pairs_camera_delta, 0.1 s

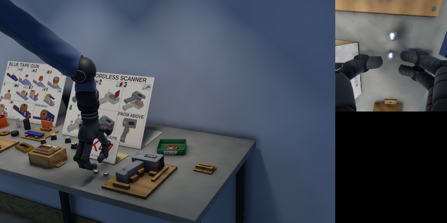R -260 192 1448, 5 94 34, -48 32 -82, 30, tips 0 -27 159, 15 25 160, -15 26 160. Camera 1520, -5 -94 -34

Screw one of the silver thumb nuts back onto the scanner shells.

position x=+1 y=+20 z=+8 grip=-1 thumb thumb_x=+0 thumb_y=+0 thumb_z=+0 index index_x=+0 index_y=+0 index_z=+0 middle middle_x=+0 middle_y=+0 middle_z=+1
